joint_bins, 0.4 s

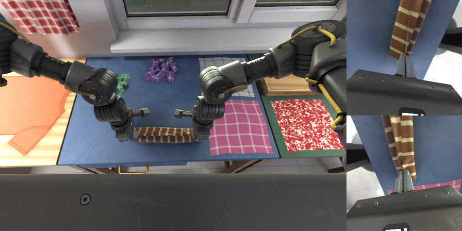R joints 79 14 -115 114 -62 -22 92, 376 -86 827, 0 11 -99, 100 5 1, 3. L joints 83 25 -124 120 -51 -24 91, 372 155 829, 1 -14 -99, -100 -6 0, 2. Torso joints 797. Base. Head 0 62. Camera 115 0 1473, 47 0 -88, 0 -100 0

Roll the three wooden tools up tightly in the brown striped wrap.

126 127 127 129 128 125 130 11 126 128 127 129 128 125 129 9 128 128 128 128 128 128
